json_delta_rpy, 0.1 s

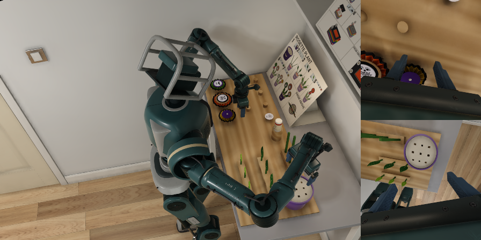R 449 -257 301, -5 10 -99, 36 -92 -11, 110. L 363 280 84, -1 0 -100, -1 -100 0, 58. Base. Camera 5 -1004 1609, 2 65 -76, 98 -15 -10

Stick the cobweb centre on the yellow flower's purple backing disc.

{"left": {"position": {"x": 21.6, "y": -5.7, "z": -2.3}}}
